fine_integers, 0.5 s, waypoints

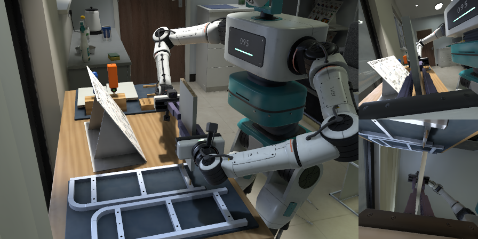R 377 9 213, 18 98 6, -98 18 0, 12. L 387 64 210, -18 -98 0, -98 17 -1, 27. Base. Camera 797 914 675, -37 -82 -43, -91 41 0
37674,906,21276,-10366,12360,10985,1166,38699,6355,20975,10697,-12915,10889,2706,0,0,0

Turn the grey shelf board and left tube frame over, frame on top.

37659,909,21361,-10375,12248,10936,14,38686,6350,20990,10696,-12907,10766,6,-44,0,-1
